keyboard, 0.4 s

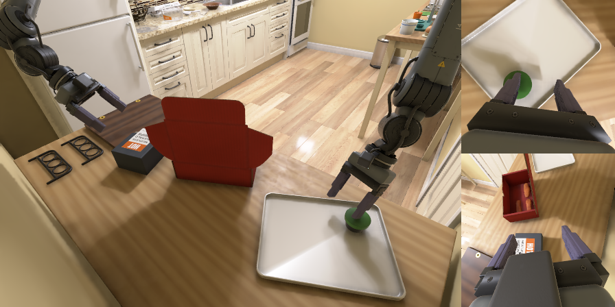R -347 347 596, 68 72 -15, -22 0 -98, 94. L 256 515 404, -44 86 -26, -47 2 88, 68. Base. Camera 1430, -4 64 77, 100 6 0

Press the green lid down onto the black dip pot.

L> r4 z2
